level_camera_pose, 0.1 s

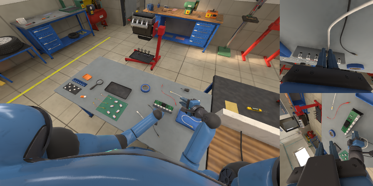R 295 556 335, -18 55 82, -2 83 -56, 22. L 186 837 384, 26 82 51, -89 0 47, 10. Base. Camera 873, 0 81 58, 100 0 0
R574639334482555582498583444022 L546709346526582551411500547010 B500500500

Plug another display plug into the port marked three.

L547710347526582551411500546000
